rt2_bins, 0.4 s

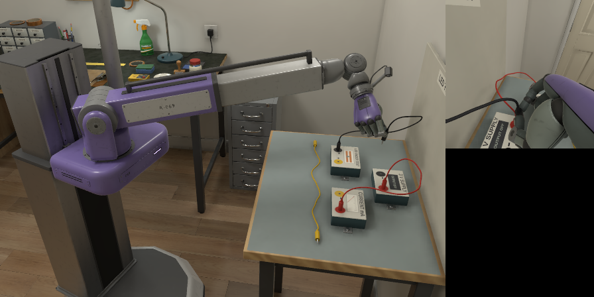R 818 335 171, 53 6 -85, 18 -98 4, 0, tips 17 37 104, 20 58 104, 7 33 70, -8 29 64, -17 31 57. Base. Camera 948 -793 800, -44 73 -53, 87 50 -3

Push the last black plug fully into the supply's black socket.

0 134 137 70 154 106 103 255 128 126 130 127 131 130 128 128 128 128 128 128 128 128 128 128 128 128
